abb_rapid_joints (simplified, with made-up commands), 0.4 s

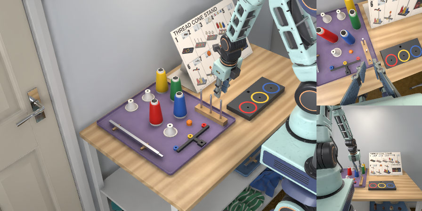R joints -12 23 -21 135 14 9 -15, 436 -74 182, 25 -12 -96, -9 -99 10, 26. Torso joints 438. Base. Camera -394 1028 1287, 56 -52 -65, -72 -69 -7
MoveAbsJ [-12.1,22.5,-20.6,134.5,14.0,9.0,-15.1], v10, fine, tool0;
g_MoveTo 25.9;
Set_torso [438.0];
Set_base [0.0,0.0,0.0];

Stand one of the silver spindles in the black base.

MoveAbsJ [8.1,23.8,-3.5,135.6,20.1,3.1,-20.6], v300, fine, tool0;
Set_base [-0.1,-0.2,0.0];
